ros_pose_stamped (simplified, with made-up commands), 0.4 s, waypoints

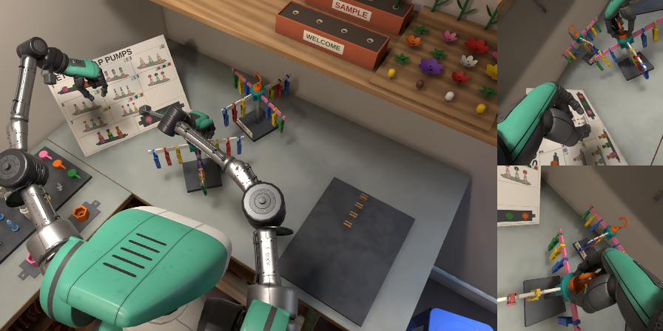R 585 185 205, 0 0 -100, 100 -8 0, 23, tips 15 28 124, 22 67 125, 4 65 125, -13 60 122, -27 62 110. L 576 499 291, 0 0 -100, -71 71 -1, 9, tips 15 -30 124, 15 -65 126, 7 -43 74, -10 -41 66, -22 -39 60. Base. Camera -103 -246 1181, 54 20 -82, 35 -94 0
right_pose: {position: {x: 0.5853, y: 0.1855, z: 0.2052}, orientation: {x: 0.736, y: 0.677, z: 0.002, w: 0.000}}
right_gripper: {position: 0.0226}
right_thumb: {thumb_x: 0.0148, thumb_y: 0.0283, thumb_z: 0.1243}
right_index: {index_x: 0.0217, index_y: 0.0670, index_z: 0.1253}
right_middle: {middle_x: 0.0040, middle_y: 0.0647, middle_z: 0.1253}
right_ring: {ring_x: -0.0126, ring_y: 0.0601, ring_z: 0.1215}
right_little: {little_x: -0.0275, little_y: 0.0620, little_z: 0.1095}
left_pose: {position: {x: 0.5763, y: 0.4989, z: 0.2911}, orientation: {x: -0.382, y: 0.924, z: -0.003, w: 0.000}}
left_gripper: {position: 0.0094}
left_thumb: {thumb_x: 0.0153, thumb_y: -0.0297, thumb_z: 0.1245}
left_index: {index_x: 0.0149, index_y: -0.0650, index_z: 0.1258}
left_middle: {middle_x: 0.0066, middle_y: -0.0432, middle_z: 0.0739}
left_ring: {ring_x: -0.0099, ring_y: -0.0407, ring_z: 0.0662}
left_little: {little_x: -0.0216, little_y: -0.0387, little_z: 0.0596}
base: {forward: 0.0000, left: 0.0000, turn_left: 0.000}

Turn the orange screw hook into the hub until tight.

right_pose: {position: {x: 0.5846, y: 0.1860, z: 0.2057}, orientation: {x: 0.546, y: 0.838, z: 0.001, w: 0.001}}
right_gripper: {position: 0.0299}
right_thumb: {thumb_x: 0.0148, thumb_y: 0.0233, thumb_z: 0.1244}
right_index: {index_x: 0.0218, index_y: 0.0711, index_z: 0.1254}
right_middle: {middle_x: 0.0040, middle_y: 0.0697, middle_z: 0.1255}
right_ring: {ring_x: -0.0126, ring_y: 0.0657, ring_z: 0.1216}
right_little: {little_x: -0.0275, little_y: 0.0676, little_z: 0.1095}
left_pose: {position: {x: 0.5762, y: 0.4987, z: 0.2912}, orientation: {x: -0.383, y: 0.924, z: -0.002, w: 0.000}}
left_thumb: {thumb_x: 0.0156, thumb_y: -0.0295, thumb_z: 0.1244}
left_index: {index_x: 0.0147, index_y: -0.0639, index_z: 0.1258}
left_middle: {middle_x: 0.0065, middle_y: -0.0434, middle_z: 0.0737}
left_ring: {ring_x: -0.0100, ring_y: -0.0408, ring_z: 0.0657}
left_little: {little_x: -0.0211, little_y: -0.0392, little_z: 0.0593}
base: {forward: 0.0000, left: -0.0001, turn_left: 0.000}
